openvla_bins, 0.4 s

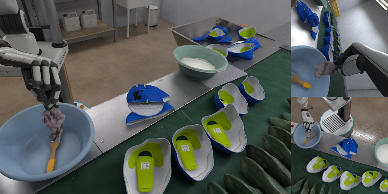R -300 20 594, 27 96 7, 96 -27 2, 0, tips 23 61 176, 37 75 180, 8 65 176, -14 61 79, -31 60 72. Camera 1447, 6 -77 -64

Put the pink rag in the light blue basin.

115 183 162 138 122 132 0 128 128 128 128 128 128 128 128 128 128 128 128 128 128 128
